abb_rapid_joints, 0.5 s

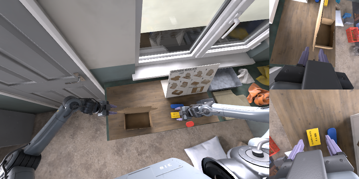R joints 22 76 -88 101 -18 -11 21, 219 -407 76, 10 21 -97, 97 -24 5, 77. L joints 36 41 -58 100 -68 -8 27, 375 87 229, -13 -56 -82, -98 20 1, 36. Torso joints 707. Base. Head -17 69. Camera 214 -16 964, 35 -10 -93, -29 -96 0
T_ROB_R: MoveAbsJ [21.9,76.4,-87.9,100.7,-18.2,-11.3,21.4], vmax, fine, tool0;
T_ROB_R: g_MoveTo 77.1;
T_ROB_L: MoveAbsJ [35.5,41.1,-58.1,100.2,-68.5,-8.3,27.3], vmax, fine, tool0;
T_ROB_L: g_MoveTo 35.6;
Set_torso [706.6];
Set_base [0.0,0.0,0.0];
Set_head [-16.6,68.8];

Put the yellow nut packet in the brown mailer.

T_ROB_R: MoveAbsJ [19.7,69.5,-88.4,91.2,-15.2,-8.7,19.5], vmax, fine, tool0;
T_ROB_L: MoveAbsJ [35.5,41.2,-58.0,100.3,-68.5,-8.2,27.4], vmax, fine, tool0;
